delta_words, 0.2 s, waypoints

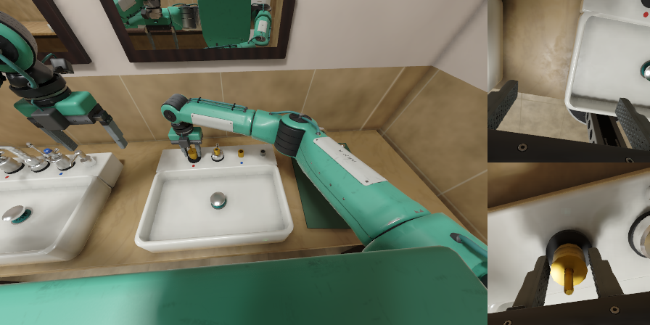R -211 498 458, 0 100 0, 100 0 3, 43. L -359 279 287, 0 100 0, 100 0 8, 110. Base. Camera 630, 0 77 64, 100 0 0

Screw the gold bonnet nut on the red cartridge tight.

R up 1 ccw 28 L right 0 tipaway 0 B500500500
